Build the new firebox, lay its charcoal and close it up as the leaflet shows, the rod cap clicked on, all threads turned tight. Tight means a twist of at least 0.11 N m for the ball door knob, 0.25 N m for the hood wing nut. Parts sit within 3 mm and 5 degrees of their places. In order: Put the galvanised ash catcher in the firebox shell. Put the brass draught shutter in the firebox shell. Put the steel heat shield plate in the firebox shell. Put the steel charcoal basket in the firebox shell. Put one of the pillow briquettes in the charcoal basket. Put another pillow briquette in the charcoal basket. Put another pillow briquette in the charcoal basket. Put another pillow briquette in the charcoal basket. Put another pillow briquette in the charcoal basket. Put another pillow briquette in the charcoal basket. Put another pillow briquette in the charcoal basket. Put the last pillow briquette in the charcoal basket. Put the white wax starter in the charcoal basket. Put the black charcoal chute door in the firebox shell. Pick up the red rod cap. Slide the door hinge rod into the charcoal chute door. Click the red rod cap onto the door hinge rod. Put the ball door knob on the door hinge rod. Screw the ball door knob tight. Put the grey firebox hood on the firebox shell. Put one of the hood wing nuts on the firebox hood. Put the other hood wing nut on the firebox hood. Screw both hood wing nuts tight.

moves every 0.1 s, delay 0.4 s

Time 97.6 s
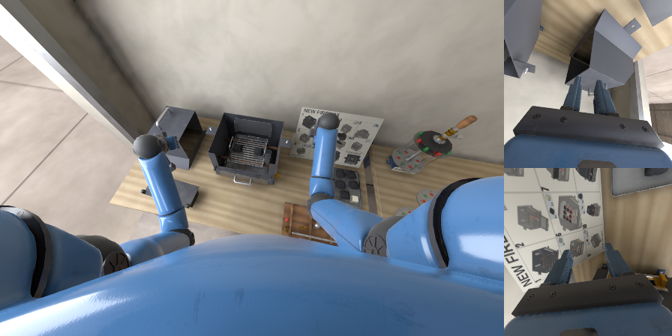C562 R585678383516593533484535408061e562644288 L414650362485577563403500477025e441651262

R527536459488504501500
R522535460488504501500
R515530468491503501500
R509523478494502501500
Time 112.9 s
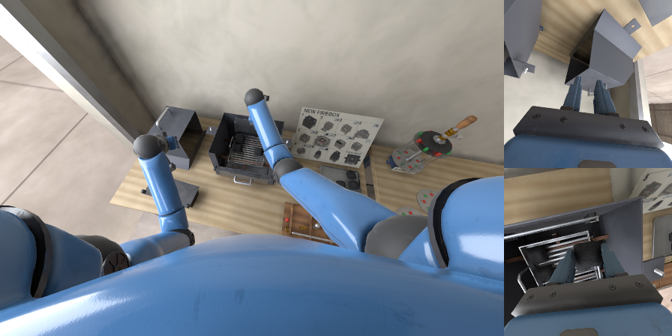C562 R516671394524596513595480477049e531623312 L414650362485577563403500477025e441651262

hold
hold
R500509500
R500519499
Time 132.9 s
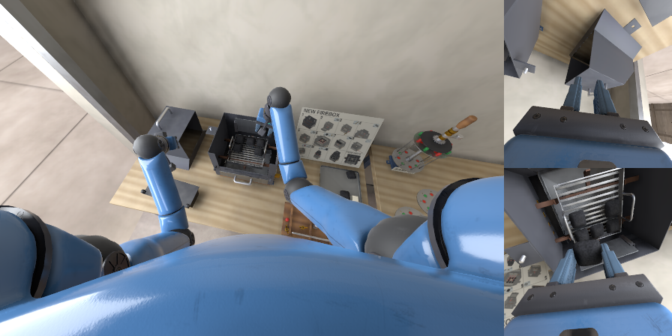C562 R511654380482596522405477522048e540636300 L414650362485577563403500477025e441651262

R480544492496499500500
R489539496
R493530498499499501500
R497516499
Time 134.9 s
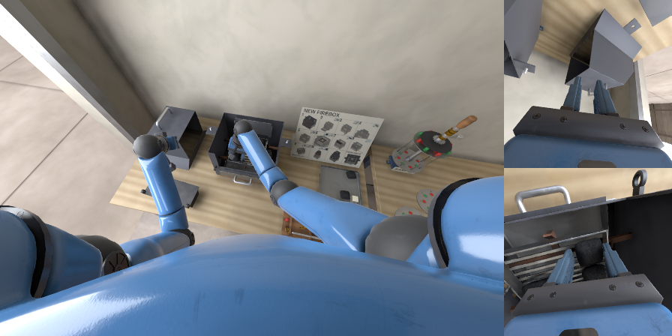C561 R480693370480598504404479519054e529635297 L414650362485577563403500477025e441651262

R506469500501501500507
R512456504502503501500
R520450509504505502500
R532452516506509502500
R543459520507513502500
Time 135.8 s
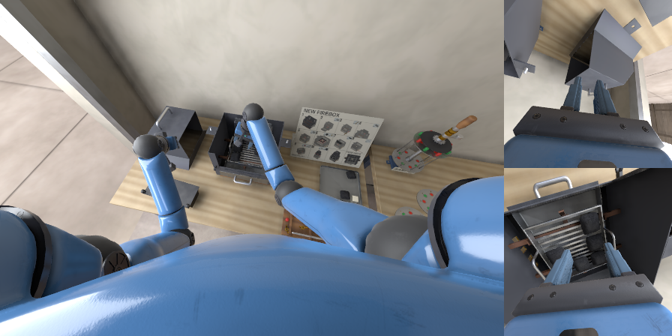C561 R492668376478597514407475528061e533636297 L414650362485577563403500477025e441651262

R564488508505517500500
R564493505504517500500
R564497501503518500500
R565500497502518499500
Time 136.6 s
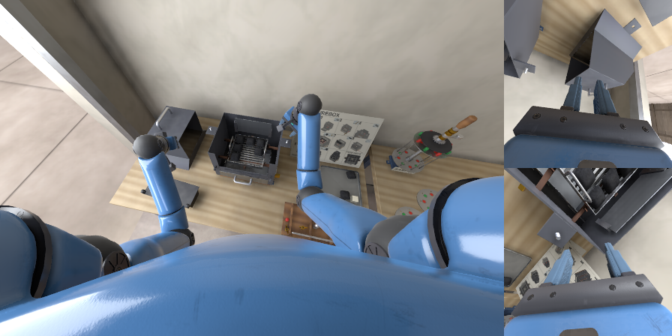C562 R546654385489591539434464566061e552641294 L414650362485577563403500477025e441651262

R559517479496516500500
R556521475496516500500
R554524472495515500500
R551526469494515501500
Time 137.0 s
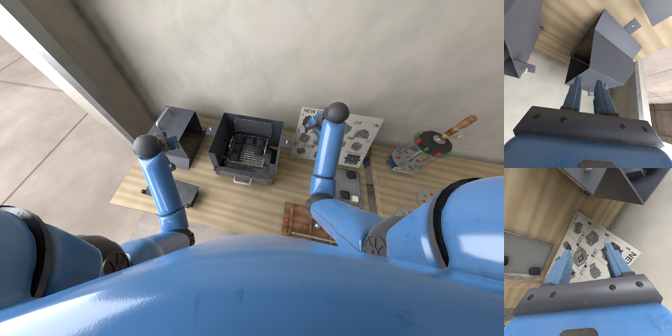C562 R575658379500592540453465581061e561643289 L414650362485577563403500477025e441651262

R547529466493514501500
R543532464492514502500
R539535462492514503500
R535537460492513503500
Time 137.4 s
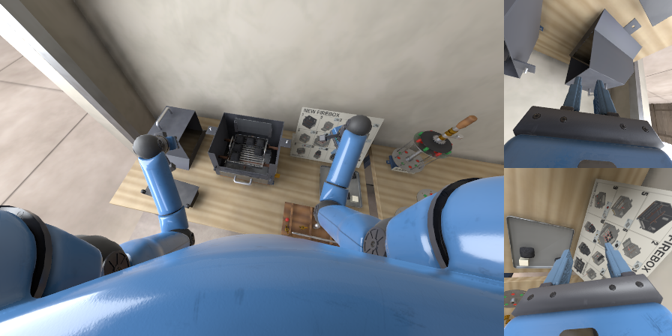C562 R599667368507594532474471592061e567645283 L414650362485577563403500477025e441651262

R529539459491512504500
R524542458491511505500
R519545461491509505500
R514545465492508504500
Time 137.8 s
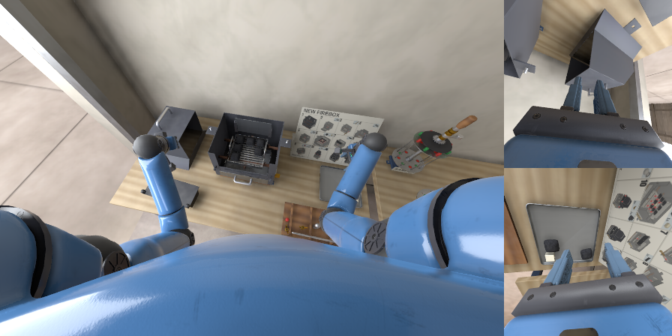C562 R618682351509598519495481598061e571647276 L414650362485577563403500477025e441651262

R508539474494506503500
R503529485497503502500
R501515493
hold
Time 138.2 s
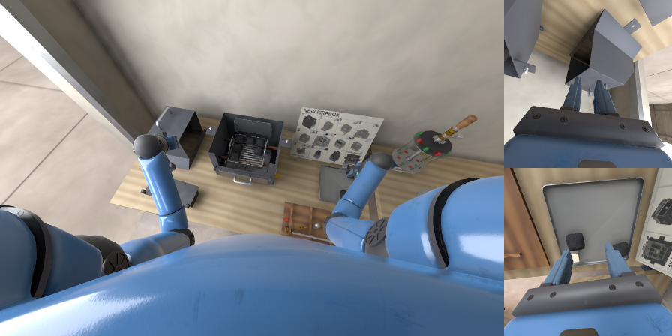C561 R628702334502600504512495599061e573648271 L414650362485577563403500477025e441651262

hold
hold
hold
hold
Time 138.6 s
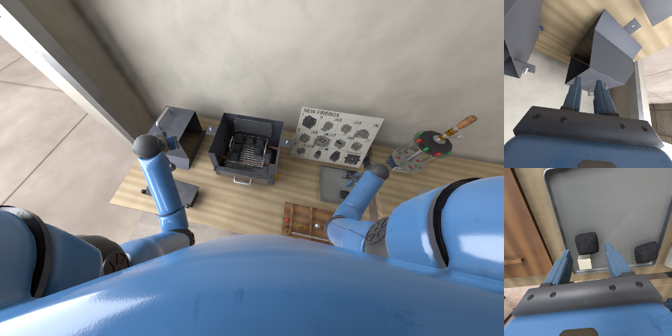C562 R630713327500600500516500599061e574648270 L414650362485577563403500477025e441651262

R499511500499500500500
R499522499
R500523499
R500518500
R500510500
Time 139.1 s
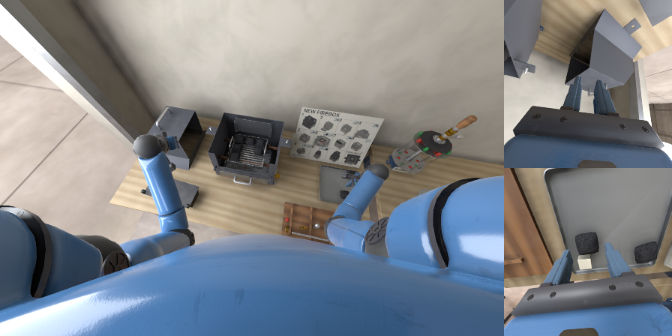C562 R630713327500600500516500599061e574648270 L414650362485577563403500477025e441651262

hold
hold
R500499500500500500484
R500500500
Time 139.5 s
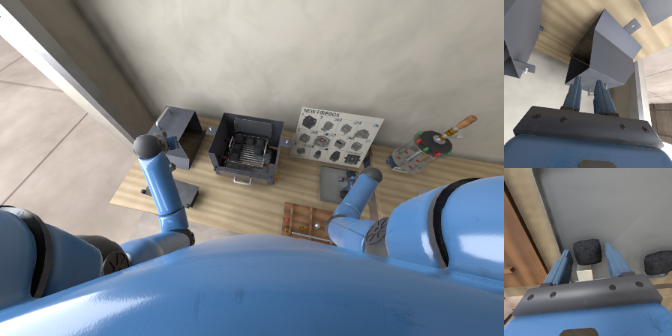C562 R629722327500600499516501599061e575647271 L414650362485577563403500477025e441651261

hold
hold
hold
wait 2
R500500500500500500496
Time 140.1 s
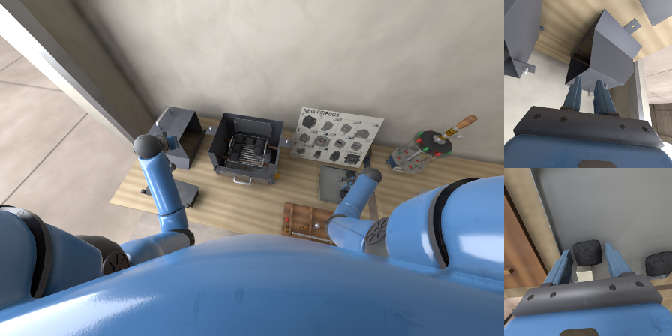C562 R629723327500600499516501599054e575647271 L414650362485577563403500477025e441651262

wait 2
R500485501
R499470503
R496458510502497499500
R493450519504494498500
R488449528505491496500
R483452536507489495500
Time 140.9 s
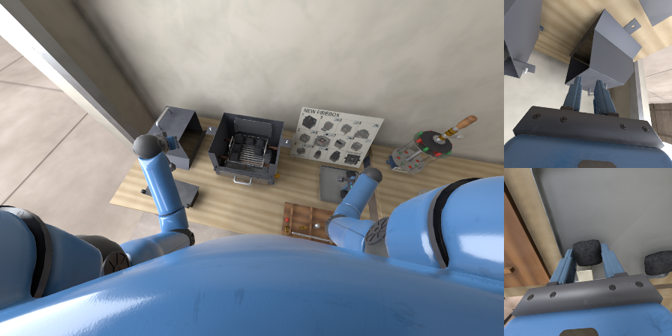C562 R629720327500600500516500599048e575648271 L414650362485577563403500477025e441651262

R478457542508487495500
R475461544509486495500
R470463544509486495500
R466466543509485496500
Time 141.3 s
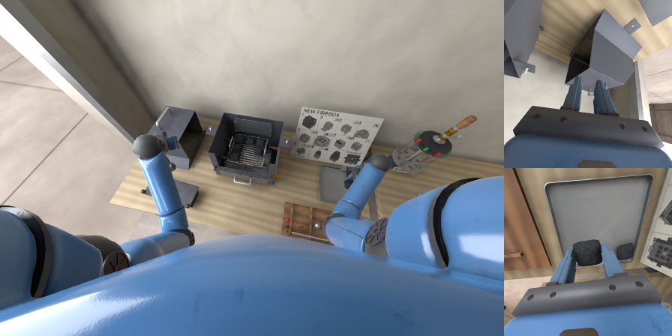C561 R626700336504600505508495600048e573648271 L414650362485577563403500477025e441651262

R462469542508484496500
R459471540508485496500
R456473538508485496500
R453474536508484497500
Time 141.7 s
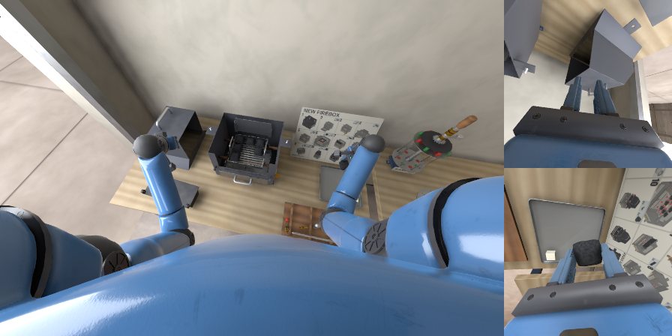C562 R615682354510598519486482597048e570647277 L414650362485577563403500477025e441651261

R449477533507484497500
R447479529506484497500
R445481525505484498500
R443483523505484498500
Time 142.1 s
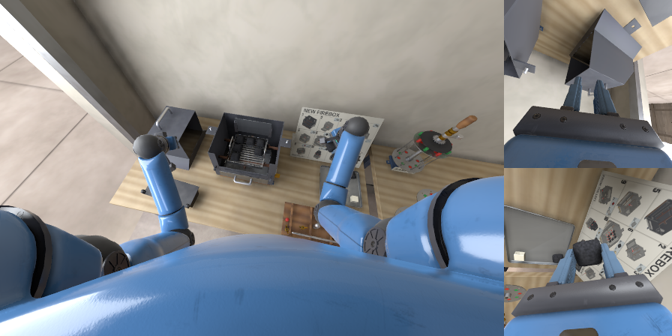C562 R597668373510594533462473588048e567645284 L414650362485577563403500477025e441651262

R440486519504485498500
R439489514502485497500
R438493510500484497500
R437497505499484497500
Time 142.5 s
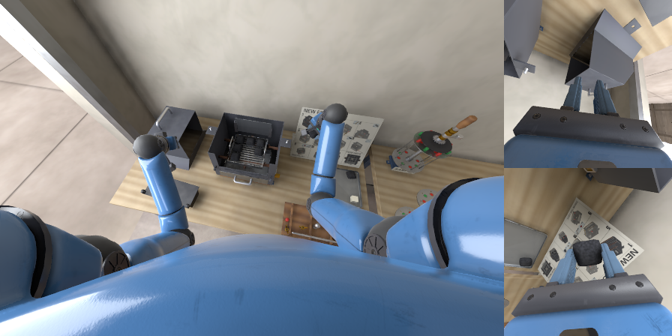C562 R573659386504590544441467573048e560643290 L414650362485577563403500477025e441651262

R437502499497484496500
R438507493495484495500
R442514486492485494500
R447522478489486492500
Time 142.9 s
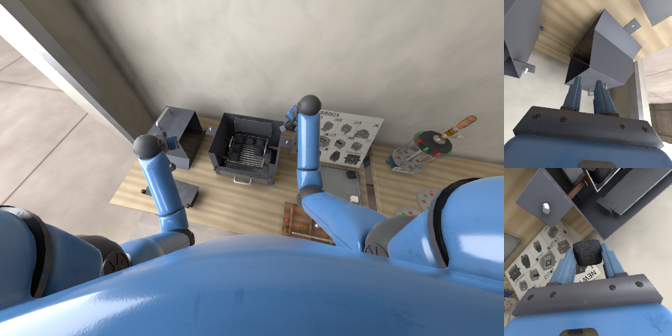C562 R546654393498588547423468556048e551640295 L414650362485577563403500477025e441651262

R458530469485487489500
R471537462481489487500
R487539460480493486500
R500537461480496486500
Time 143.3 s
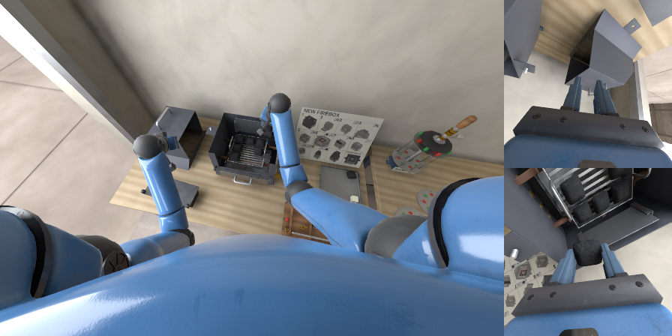C562 R519658390495592538410479538048e541637298 L414650362485577563403500477025e441651262

R506532469484498489500
R508524479490500493500
R505513490495500496500
R502503497
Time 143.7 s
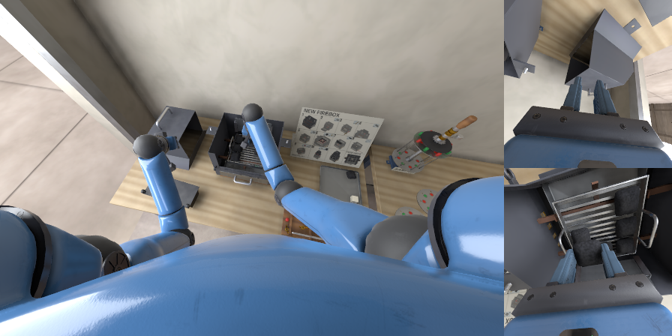C562 R505673375509599513403506525048e532636297 L414650362485577563403500477025e441651262

R500499500
hold
R500501500
R500510499500500501500
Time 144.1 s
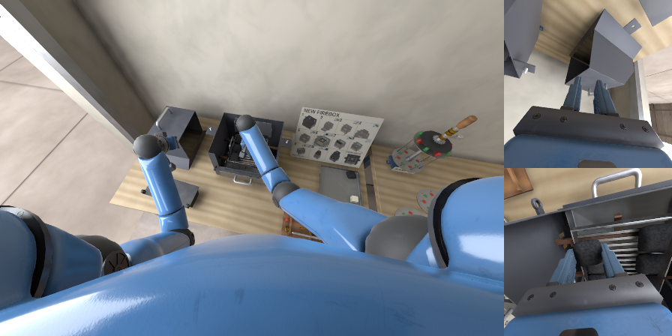C562 R508684365521598496405522521048e531636296 L414650362485577563403500477025e441651262

R499519499
R499519500500500501500
R500515500500500501510
R500508500501500500506
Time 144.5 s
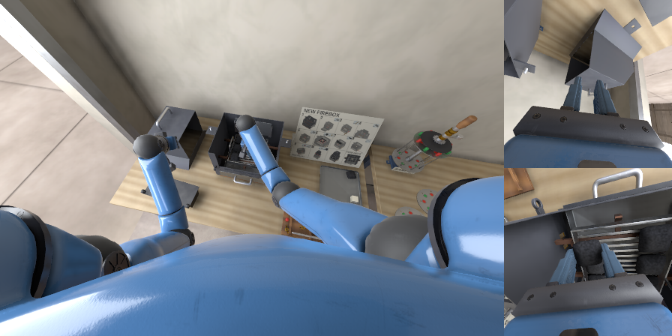C562 R508684365521598496405522521048e531636296 L414650362485577563403500477025e441651262

R500502499
hold
R500500500
hold
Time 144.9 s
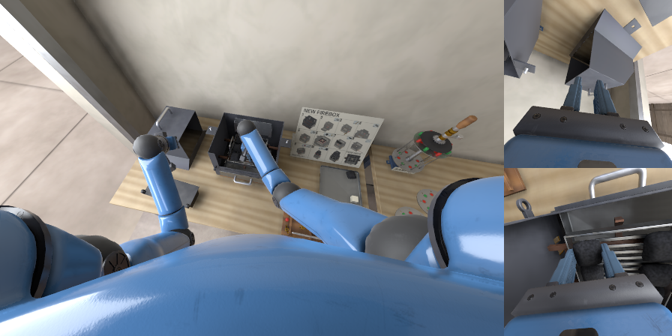C562 R507692365520598495404521521048e531636296 L414650362485577563403500477025e441651261

hold
hold
hold
hold
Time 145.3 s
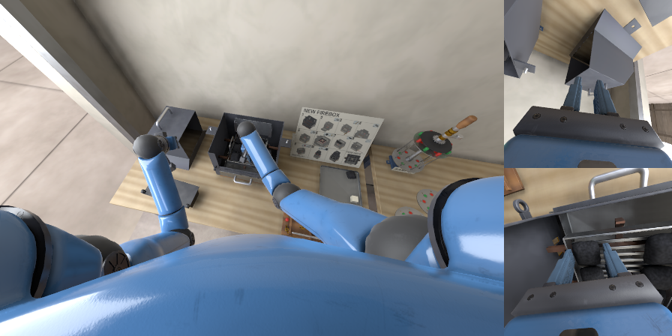C561 R507693365520598496404521521054e531637295 L414650362485577563403500477025e441651262

R498485500
R496470503500500501506
R494462513504498502500
R495460525509497503500
R498460539515495504500
R504463550519493505500
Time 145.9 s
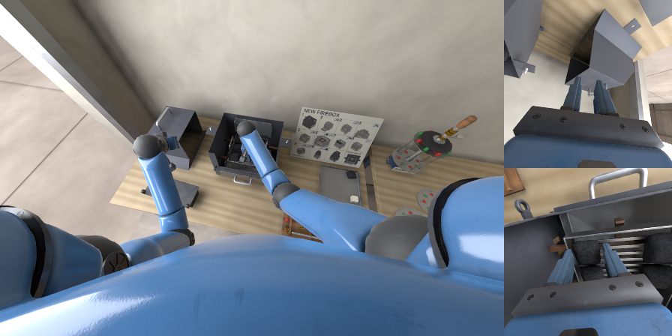C562 R507690365520598496404521521054e531636295 L414650362485577563403500477025e441651262

R515466554519492505500
R525470553518492503500
R536475549516493501500
R545481543513494500500
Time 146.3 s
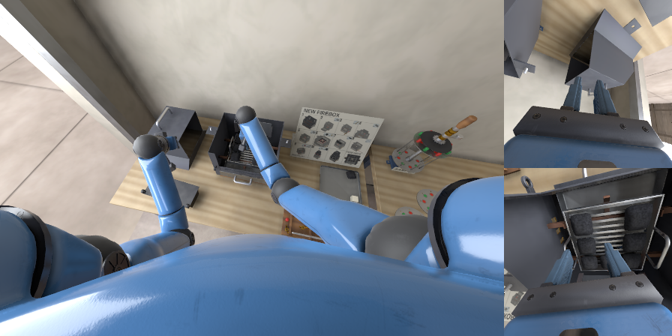C561 R505673376515598510403513518060e530633299 L414650362485577563403500477025e441651262

R552487535510495498500
R556493528508496497500
R559498522506496497500
R561502516504497497500
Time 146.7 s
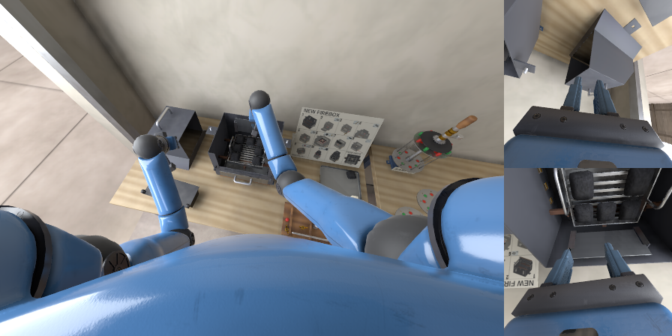C562 R516660399508592537401505509060e535631305 L414650362485577563403500477025e441651262

R562506509503498497500
R563510504502498497500
R562513499500498497500
R561515494499499497500
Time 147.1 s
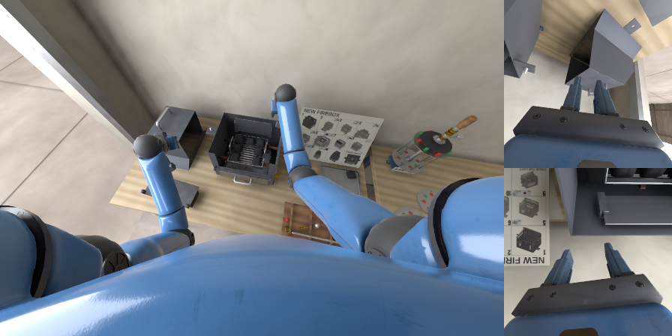C562 R540656412508587549400507502060e546630308 L414650362485577563403500477025e441651262

R560517489498499497500
R559519486497499498500
R557521482497500499500
R555522479497500499500
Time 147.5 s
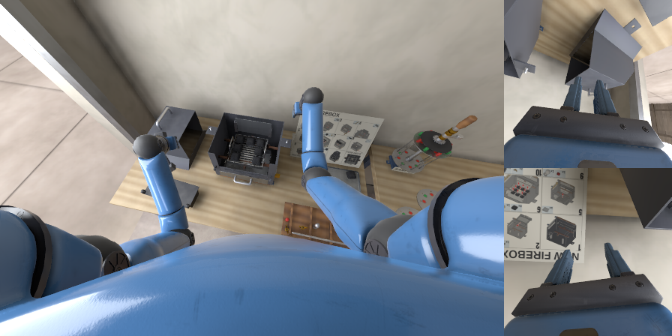C562 R568660414510585551401512499060e558631307 L414650362485577563403500477025e441651262

R553524475497500500500
R551525472496500501500
R548526469496500501500
R546527466496500501500
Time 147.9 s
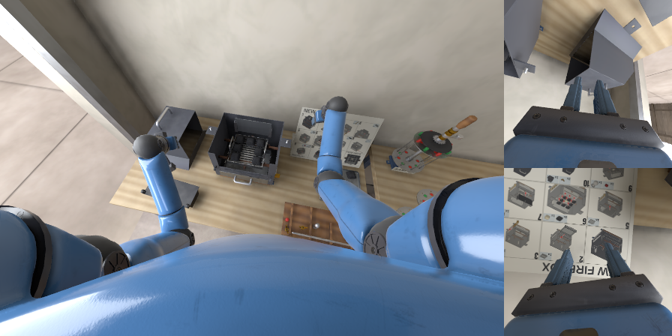C562 R594669408511587548401514497060e568633304 L414650362485577563403500477025e441651261

R542529463496500502500
R540530461496500503500
R536531459497501504500
R533532458497501505500
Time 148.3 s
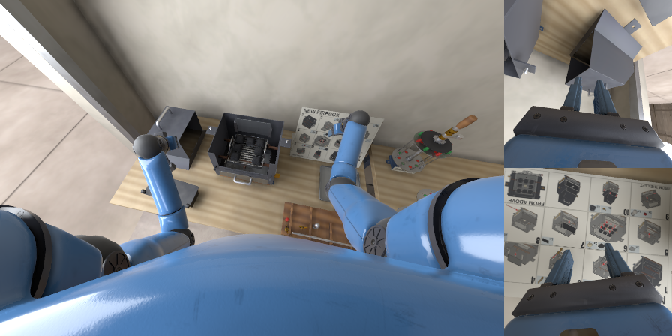C562 R617680396510590543401513496060e577634299 L414650362485577563403500477025e441651262

R528534458497501505500
R524534460497501504500
R516530469498501503500
R509523479499500503500
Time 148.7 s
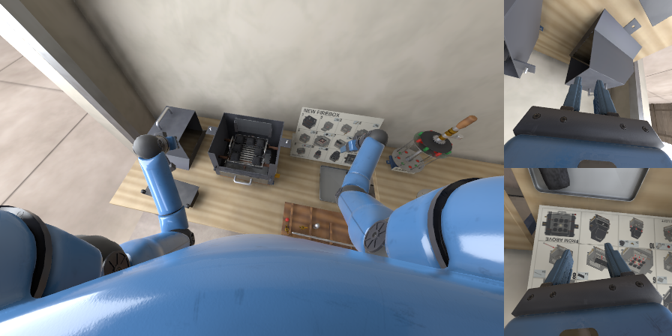C562 R635694379506592538400508496060e585636291 L414650362485577563403500477025e441651262

R504513490499500502500
R501503497
R500499500
hold
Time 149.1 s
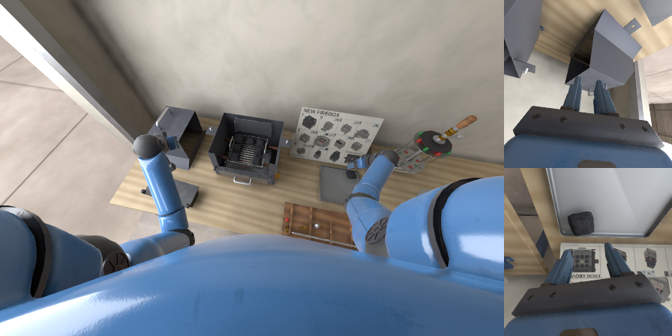C561 R645709362500594535400501497060e591636286 L414650362485577563403500477025e441651262

hold
hold
R500511500500500499500
R500521500
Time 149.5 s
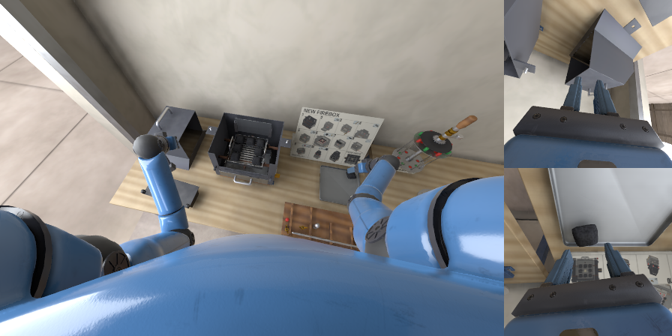C562 R647712359498594534400499497060e592636286 L414650362485577563403500477025e441651261

R500523500
R500518500
R500510499
hold
hold
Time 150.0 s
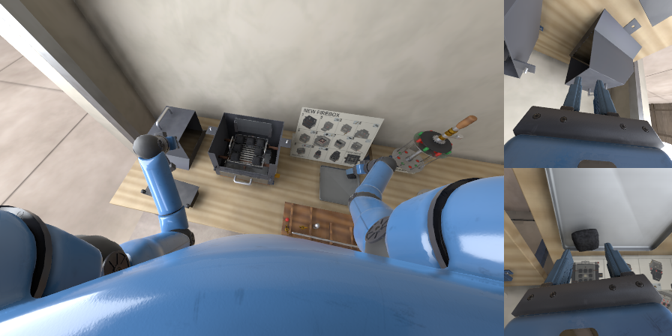C561 R647717359499594534400500497060e593634287 L414650362485577563403500477025e441651262

R500499500500500499485
hold
R500500501500500500500
hold
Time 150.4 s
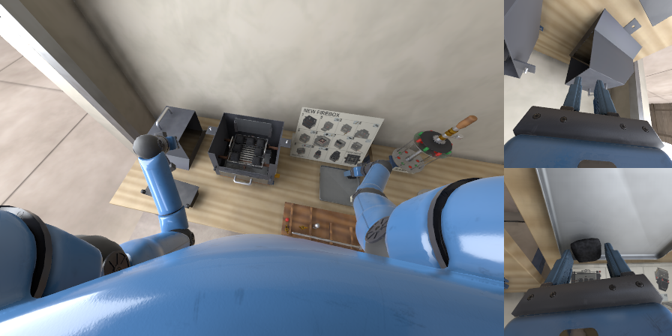C562 R646722359499594534400500497060e595632289 L414650362485577563403500477025e441651261

hold
hold
hold
R500500499500500500495
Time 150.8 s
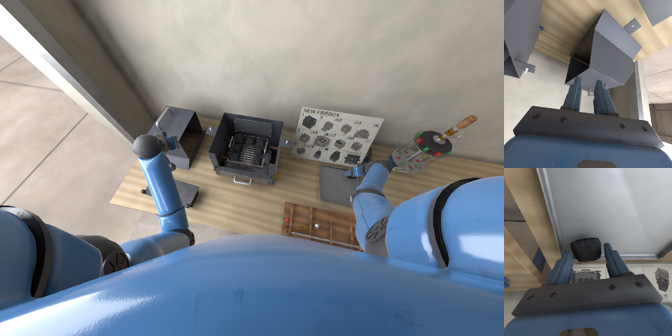C562 R647722359500594534400501497050e595632289 L414650362485577563403500477025e441651262

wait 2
R500485500
R499470501
R493457504501499500500
R487448508501498499500
R480445513501496498500
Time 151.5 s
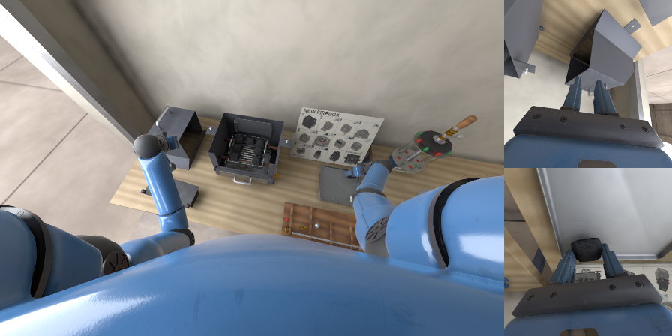C562 R647721359499594534400500497049e595632289 L414650362485577563403500477025e441651262

R473446517502495498500
R467450520502494499500
R462454522502493499500
R457458523503492499500
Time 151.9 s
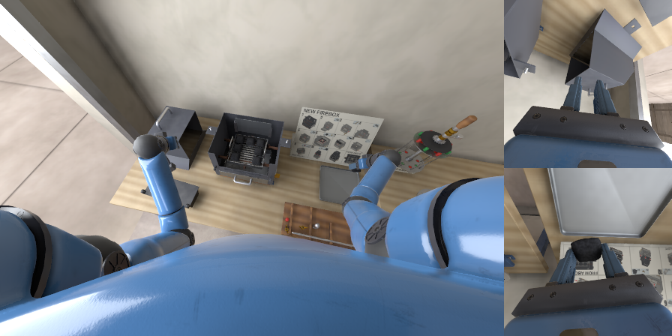C561 R643701362500594535400502495049e588638284 L414650362485577563403500477025e441651262

R453462522503491499500
R450466521503490499500
R447469520503489500500
R445472519502488500500
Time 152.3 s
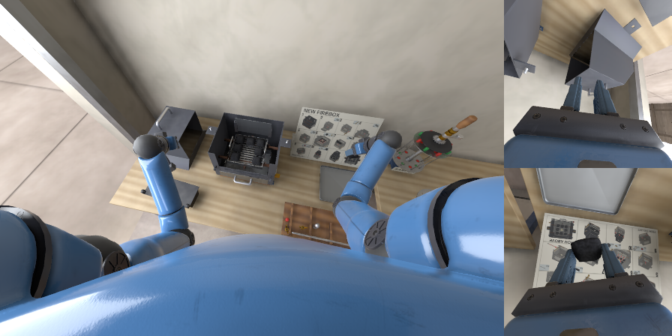C562 R628679371500592538401506486049e582640285 L414650362485577563403500477025e441651262

R443475517502488500500
R442478515502488501500
R440481513501487502500
R438483510500486502500
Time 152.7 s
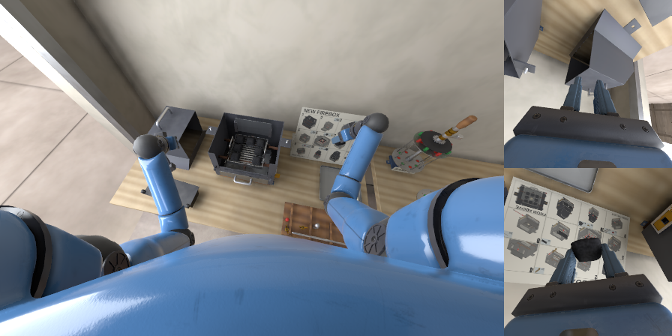C561 R605665380495591542405508471049e575641289 L414650362485577563403500477025e441651262

R437487506500485501500
R437490503499485501500
R436493501498484502500
R436496498498484502500
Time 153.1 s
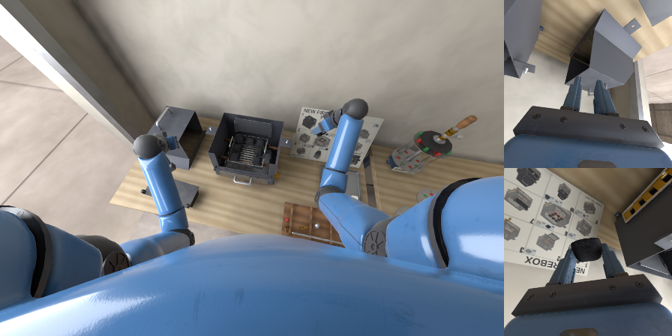C562 R578655386486590541412508453049e568640293 L414650362485577563403500477025e441651262

R436500494497483502500
R437504491496483502500
R437507488494482501500
R439513484493482501500
